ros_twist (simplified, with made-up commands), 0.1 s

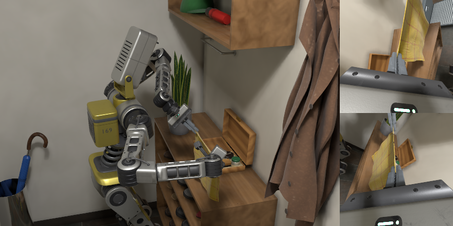R 284 -423 282, 46 83 -32, 62 -3 79, 2. L 310 -201 285, 59 -49 -64, -68 13 -72, 2. Base. Camera -353 -1560 1054, 34 85 -41, 93 -37 -1

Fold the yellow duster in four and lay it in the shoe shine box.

right_twist: {linear: {x: 0.000, y: 0.000, z: 0.000}, angular: {x: 0.00, y: 0.00, z: 0.00}}
right_gripper: {position: 0.000}
left_twist: {linear: {x: 0.000, y: 0.000, z: 0.000}, angular: {x: 0.00, y: 0.00, z: 0.00}}
left_gripper: {position: 0.000}
cmd_vel: {linear: {x: 0.000, y: 0.000}, angular: {z: 0.00}}
